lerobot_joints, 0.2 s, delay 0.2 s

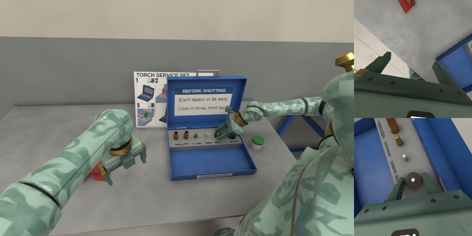R joints 52 73 -66 122 -128 49 -9, 457 -257 51, 41 42 -81, 71 -70 0, 47. L joints 122 45 -114 105 132 -94 83, 491 226 189, 0 0 -100, 0 -100 0, 110. Torso joints 288. Base. Camera 193 304 688, 53 -50 -69, -66 -75 5
{"right_j1.pos": 51.9, "right_j2.pos": 73.5, "right_j3.pos": -66.2, "right_j4.pos": 122.0, "right_j5.pos": -128.0, "right_j6.pos": 49.4, "right_j7.pos": -8.9, "right_grip.pos": 43, "left_j1.pos": 122.1, "left_j2.pos": 44.7, "left_j3.pos": -114.5, "left_j4.pos": 104.7, "left_j5.pos": 131.8, "left_j6.pos": -93.8, "left_j7.pos": 83.3, "left_grip.pos": 100, "t1.pos": 288.1, "forward.pos": 0.0, "left.pos": 0.0, "turn_left.pos": 0.0}

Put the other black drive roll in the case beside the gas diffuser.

{"right_j1.pos": 58.2, "right_j2.pos": 75.1, "right_j3.pos": -65.0, "right_j4.pos": 125.1, "right_j5.pos": -124.8, "right_j6.pos": 59.7, "right_j7.pos": -19.4, "right_grip.pos": 43, "left_j1.pos": 122.0, "left_j2.pos": 44.7, "left_j3.pos": -114.5, "left_j4.pos": 104.6, "left_j5.pos": 131.8, "left_j6.pos": -93.8, "left_j7.pos": 83.3, "left_grip.pos": 100, "t1.pos": 288.2, "forward.pos": 0.0, "left.pos": 0.0, "turn_left.pos": 0.0}
